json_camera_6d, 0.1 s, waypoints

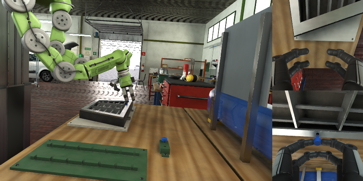R -30 64 1119, 26 96 11, -2 -11 99, 14, tips 19 -15 130, 18 15 130, -18 6 130, -18 -6 130. L -96 11 1401, -10 99 12, -99 -11 5, 42, tips 18 29 130, 18 -29 131, -18 -29 131, -18 29 131. Base. Camera 288, 8 -99 -12
{"right": {"position": [-0.030, 0.064, 1.119], "rotation": [-0.966, 0.257, 0.010, -0.018, -0.106, 0.994], "gripper": 0.014, "thumb": [0.019, -0.015, 0.130], "index": [0.018, 0.015, 0.130], "middle": [-0.018, 0.006, 0.130], "ring": [-0.018, -0.006, 0.130]}, "left": {"position": [-0.096, 0.011, 1.401], "rotation": [-0.062, 0.114, -0.992, -0.993, -0.108, 0.050], "gripper": 0.042, "thumb": [0.018, 0.029, 0.130], "index": [0.018, -0.029, 0.131], "middle": [-0.018, -0.029, 0.131], "ring": [-0.018, 0.029, 0.131]}, "base": [0.000, 0.000, 0.000]}

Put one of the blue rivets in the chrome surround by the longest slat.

{"right": {"position": [-0.030, 0.072, 1.120], "rotation": [-0.967, 0.256, 0.010, -0.018, -0.106, 0.994], "gripper": 0.000, "thumb": [0.019, -0.007, 0.126], "index": [0.018, 0.002, 0.123], "middle": [-0.018, -0.005, 0.123], "ring": [-0.018, 0.005, 0.123]}, "left": {"position": [-0.096, 0.011, 1.400], "rotation": [-0.071, 0.115, -0.991, -0.992, -0.111, 0.058], "gripper": 0.042, "thumb": [0.018, 0.028, 0.130], "index": [0.018, -0.029, 0.131], "middle": [-0.018, -0.029, 0.131], "ring": [-0.018, 0.028, 0.131]}, "base": [0.000, 0.000, 0.000]}
